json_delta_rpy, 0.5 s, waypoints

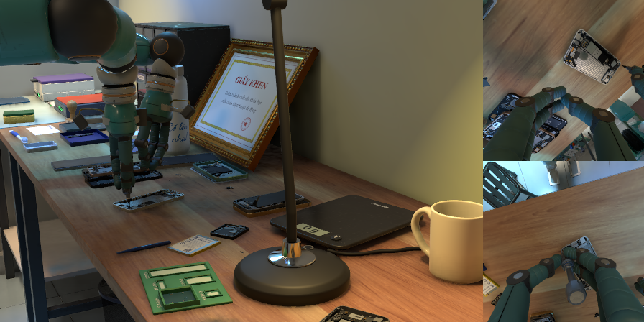R 496 -109 60, 0 0 -100, 18 98 0, 3, tips 0 -10 144, 12 8 146, -12 12 145. L 581 20 56, -28 -12 -95, -70 -65 29, 0, tips 0 4 145, 12 -4 146, -12 -5 146. Base. Camera 172 -1256 391, 43 87 -25, 90 -45 -2

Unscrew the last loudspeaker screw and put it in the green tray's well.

{"right": {"position": {"x": 1.0, "y": -3.5, "z": -2.0}, "rotation": {"roll": -0.3, "pitch": 0.2, "yaw": 43.1}, "grip": 0.00, "thumb": {"thumb_x": 0.0, "thumb_y": 19.0, "thumb_z": -10.1}, "index": {"index_x": 0.0, "index_y": -9.4, "index_z": -4.5}, "middle": {"middle_x": 0.0, "middle_y": -21.1, "middle_z": -10.0}}, "left": {"position": {"x": 0.3, "y": -0.1, "z": 0.2}, "thumb": {"thumb_x": 0.0, "thumb_y": -1.5, "thumb_z": -0.6}, "index": {"index_x": 0.0, "index_y": 1.4, "index_z": -0.6}, "middle": {"middle_x": 0.0, "middle_y": 1.0, "middle_z": -0.4}}, "base": {"forward": 0.2, "left": 0.0, "turn_left": 0.0}}
